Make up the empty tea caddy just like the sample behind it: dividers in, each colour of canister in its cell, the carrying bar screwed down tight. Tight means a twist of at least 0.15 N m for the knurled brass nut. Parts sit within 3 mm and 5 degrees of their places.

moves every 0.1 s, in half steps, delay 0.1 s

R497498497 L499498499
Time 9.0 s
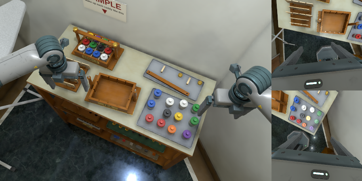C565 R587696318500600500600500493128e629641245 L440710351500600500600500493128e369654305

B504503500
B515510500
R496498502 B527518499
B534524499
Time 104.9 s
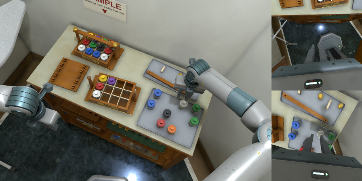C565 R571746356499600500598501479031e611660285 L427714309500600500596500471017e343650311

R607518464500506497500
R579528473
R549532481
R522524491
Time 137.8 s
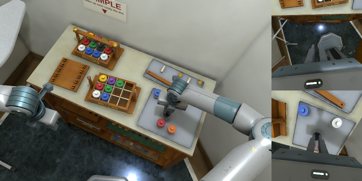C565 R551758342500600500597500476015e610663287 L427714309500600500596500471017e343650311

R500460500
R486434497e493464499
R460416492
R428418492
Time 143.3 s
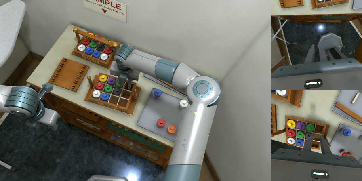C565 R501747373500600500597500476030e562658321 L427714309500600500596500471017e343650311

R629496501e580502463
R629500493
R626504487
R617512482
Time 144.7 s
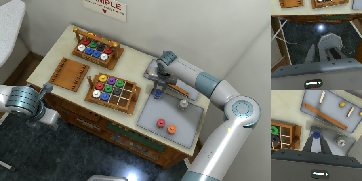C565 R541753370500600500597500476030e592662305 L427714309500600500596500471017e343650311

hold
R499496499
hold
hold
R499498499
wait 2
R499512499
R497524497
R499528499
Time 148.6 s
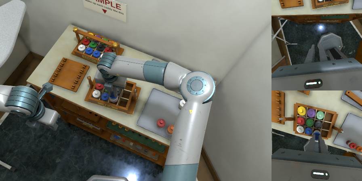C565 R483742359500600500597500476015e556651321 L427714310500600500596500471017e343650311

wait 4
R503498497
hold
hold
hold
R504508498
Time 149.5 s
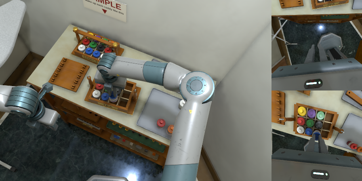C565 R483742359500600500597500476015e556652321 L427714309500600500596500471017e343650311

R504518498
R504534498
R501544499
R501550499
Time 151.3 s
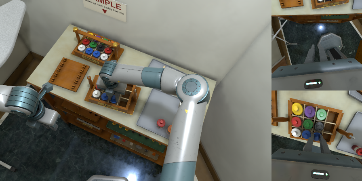C565 R483756359500600500597500476027e555661324 L427714309500600500596500471017e343650311

R548440474e549458475
R581450456e580462463
R608468443e605474451
R617482438e611484445
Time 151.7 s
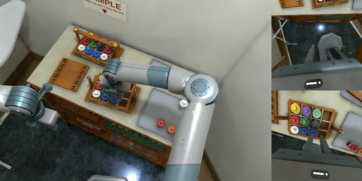C565 R490748356500600500597500476030e562654320 L427714310500600500596500471017e343650311

R620492435e613494440
R620496435e610498434
R620498435e612504427
R620500435e606504421
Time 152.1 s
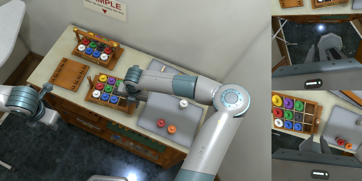C565 R510746345500600500597500476030e582652309 L427714310500600500596500471017e342650311

R620500435
R619500434
R620500435
R617504435
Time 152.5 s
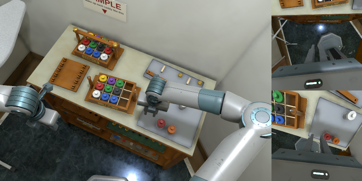C565 R530746335500600501597500476030e601653294 L427714309500600500596500471017e342650311

R610512440e581528401
R599520446e567528409
R573528459e547526434
R546532475e529524461
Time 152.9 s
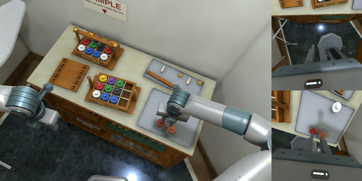C565 R550748324500600500597501476030e616658276 L427714309500600500596500471017e342650311

R521524487e510514487
R508512494
hold
hold
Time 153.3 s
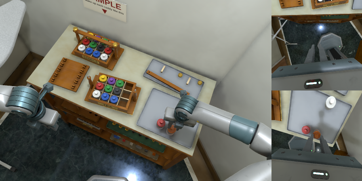C565 R556753321500600500597500476030e620661271 L427714310500600500596500471017e343650311

hold
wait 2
R496498499
hold
hold
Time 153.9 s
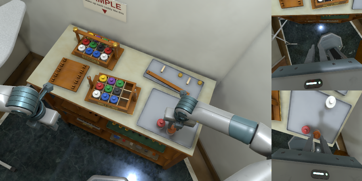C565 R556753321500600500597500476030e620661271 L427714309500600500596500471017e343650311

hold
hold
R499510499
R499522499
R500528497501500501500
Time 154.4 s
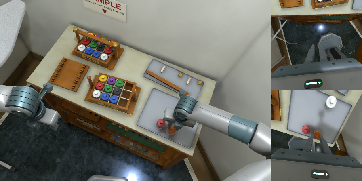C565 R555754321500600500597500476030e620661271 L427714309500600500596500471017e343650311

R499524499
R498516496
R500508497
R499502499
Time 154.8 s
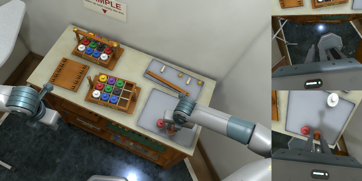C565 R555758321500600500597501476030e620663272 L427714309500600500596500471017e343650311

R499500499
hold
R499498499500500500470
hold
hold
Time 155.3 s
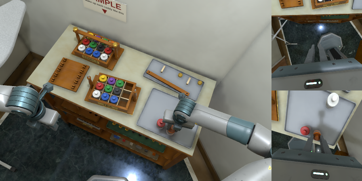C565 R555758321500600500597501476026e620663272 L427714309500600500596500471017e343650311

hold
R499486499
R499462499
R496432507
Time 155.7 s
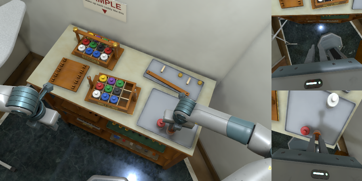C565 R555757321499600500597501476015e620663272 L427714310500600500596500471017e343650311

R493408524e486452506
R484406551e471448530
R471422580e453448558
R460446600e439464581
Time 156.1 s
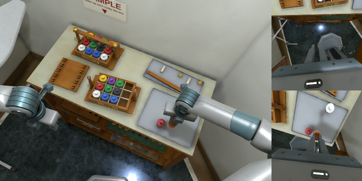C565 R554743327499600500597501476015e618657272 L427714309500600500596500471017e343650311

R449466611e427472594
R439480613
R432488609
R423492604
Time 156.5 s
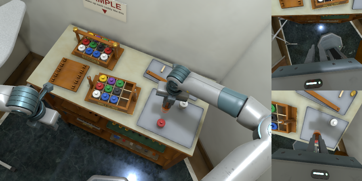C565 R545738346500600499597500476015e607651286 L427714310500600500596500471017e343650311

R416494597
R406496590e401500586
R399496583e394500581
R393496574e390502577
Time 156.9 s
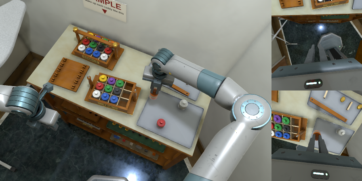C565 R531737362500600499597500476015e592651302 L427714310500600500596500471017e343650311

R388498567e388506570
R389504558
R394512548
R412522534
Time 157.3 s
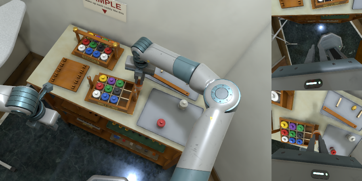C565 R512737374500600499597500476015e573651314 L427714310500600500596500471017e343650311

R438530521
R466526509
R486516500
hold
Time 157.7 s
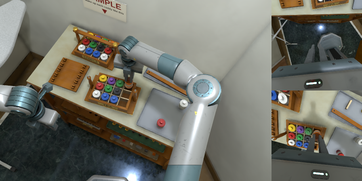C565 R501742378500600500597500476015e562655320 L427714310500600500596500471017e343650311

hold
hold
R501498499
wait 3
R503498497
hold
hold
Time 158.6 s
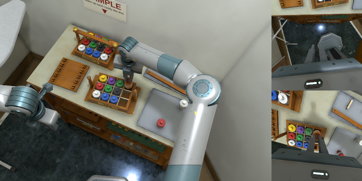C565 R501742378500600500597500476015e562655320 L427714309500600500596500471017e343650311

R501506499
R501518499
R501534499
R500544497
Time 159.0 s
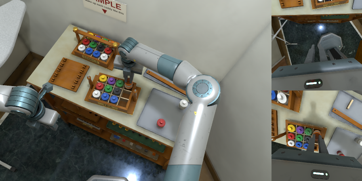C565 R502744378500600500597500476015e562656320 L427714309500600500596500471017e343650311

R500552497
R500550497501500499500
R503542497
R501528499
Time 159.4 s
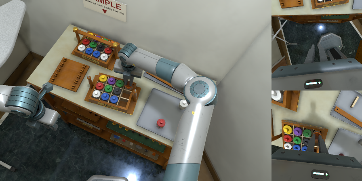C565 R502753378500600500597500476015e561661322 L427714310500600500596500471017e343650311

R501514499
R500506497
hold
R503500497500500500512
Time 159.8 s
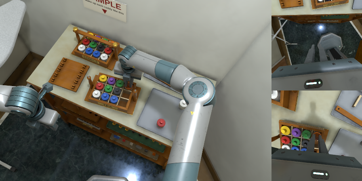C565 R502756378500600501597500476015e561663322 L427714309500600500596500471017e343650311

hold
hold
hold
R500498497
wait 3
R507474496500500500503e500484497
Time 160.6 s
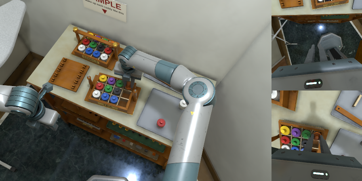C565 R502756378500600500597500476027e561663322 L427714309500600500596500471017e343650311

R518450493
R552440480
R583450466
R608468451
